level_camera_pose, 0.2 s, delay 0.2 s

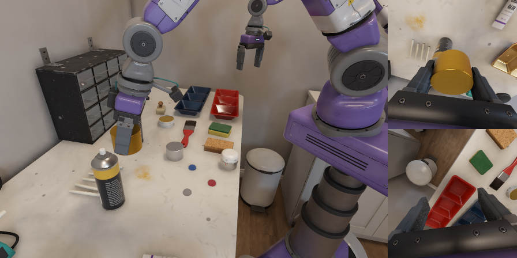R 242 236 949, 0 100 0, -84 0 -54, 94. L -148 281 424, -25 97 -1, 4 0 -100, 68. Camera 1267, 2 51 86, 100 -3 0
R560559487500600500416500446094 L463570356475597499504500400068

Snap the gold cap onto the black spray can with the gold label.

L446572362474597499505500400058
